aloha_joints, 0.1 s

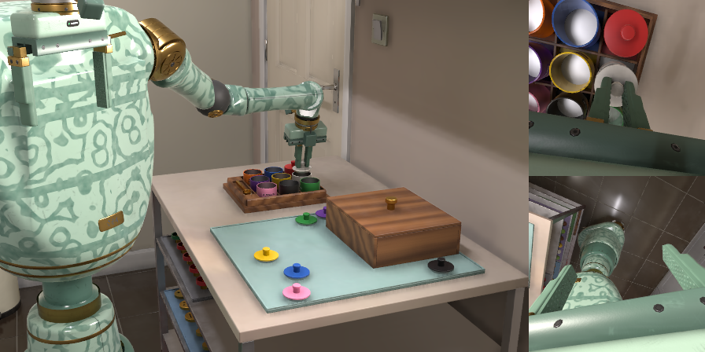R joints 129 53 -89 117 -106 133 -161, 344 -225 480, 0 0 -100, 0 -100 0, 110. L joints -25 52 57 57 71 -105 -62, 66 794 89, -19 15 -97, 60 80 1, 15. Torso joints 395. Base. Camera 1042 -780 670, -55 77 -32, 82 57 -1
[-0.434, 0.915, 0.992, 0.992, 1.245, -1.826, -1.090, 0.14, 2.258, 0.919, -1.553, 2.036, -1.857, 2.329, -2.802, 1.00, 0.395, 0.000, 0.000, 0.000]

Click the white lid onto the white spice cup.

[-0.416, 0.912, 0.961, 0.958, 1.219, -1.772, -1.118, 0.08, 2.259, 0.918, -1.552, 2.037, -1.857, 2.329, -2.801, 1.00, 0.395, 0.000, 0.000, 0.000]
